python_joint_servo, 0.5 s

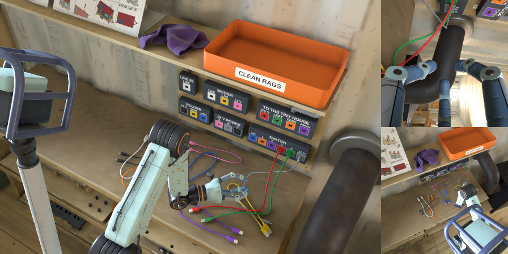R joints -3 45 127 53 -92 21, 495 -174 129, 64 -77 3, -30 -21 93, 30, tips 0 -23 146, 20 12 147, -20 11 146. Torso joints 283. Base. Camera -358 -457 1298, 61 37 -70, 52 -86 0
arm.servo_j([-0.048, 0.787, 2.225, 0.922, -1.606, 0.369])
arm.gripper.move(0.030)
arm.move_thumb(0.000, -0.023, 0.146)
arm.move_index(0.020, 0.012, 0.147)
arm.move_middle(-0.020, 0.011, 0.146)
torso.move(0.283)
base.move(0.000, 0.000, 0.000)

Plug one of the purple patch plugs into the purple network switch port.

arm.servo_j([-0.188, 0.687, 2.196, 1.420, -1.391, 0.614])
arm.move_thumb(0.000, -0.022, 0.146)
